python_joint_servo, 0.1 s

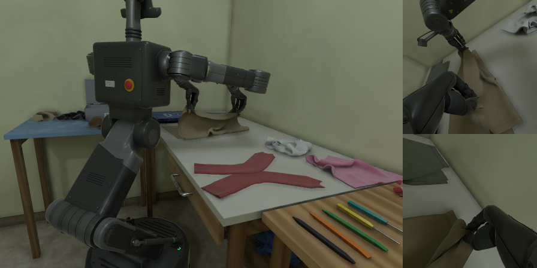R joints 78 53 -77 100 -132 78 -112, 559 -295 922, -1 0 -100, 94 -33 -1, 1, tips 15 36 125, 20 51 126, 5 52 125, -12 47 121, -27 49 109. L joints 101 -1 -95 122 57 -85 99, 291 -132 963, -1 0 -100, -89 47 0, 2, tips 15 -36 125, 22 -52 126, 5 -53 126, -13 -48 123, -28 -49 109. Torso joints 281. Base. Camera -771 -694 1139, 87 41 -26, 43 -90 4
right.servo_j([1.362, 0.931, -1.345, 1.745, -2.305, 1.353, -1.959])
right.gripper.move(0.001)
right.move_thumb(0.015, 0.036, 0.125)
right.move_index(0.020, 0.051, 0.126)
right.move_middle(0.005, 0.052, 0.125)
right.move_ring(-0.012, 0.047, 0.121)
right.move_little(-0.027, 0.049, 0.109)
left.servo_j([1.765, -0.024, -1.662, 2.124, 1.002, -1.490, 1.732])
left.gripper.move(0.002)
left.move_thumb(0.015, -0.036, 0.125)
left.move_index(0.022, -0.052, 0.126)
left.move_middle(0.005, -0.053, 0.126)
left.move_ring(-0.013, -0.048, 0.123)
left.move_little(-0.028, -0.049, 0.109)
torso.move(0.281)
base.move(0.000, 0.000, 0.000)

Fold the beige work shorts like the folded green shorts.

right.servo_j([1.374, 0.911, -1.357, 1.730, -2.306, 1.390, -1.972])
right.gripper.move(0.000)
right.move_thumb(0.019, 0.071, 0.108)
right.move_index(0.019, 0.032, 0.117)
right.move_middle(0.005, 0.042, 0.120)
left.servo_j([1.750, 0.013, -1.660, 2.139, 0.988, -1.461, 1.724])
left.gripper.move(0.000)
left.move_thumb(0.019, -0.073, 0.108)
left.move_index(0.019, -0.032, 0.117)
left.move_middle(0.005, -0.042, 0.121)
left.move_ring(-0.012, -0.047, 0.122)
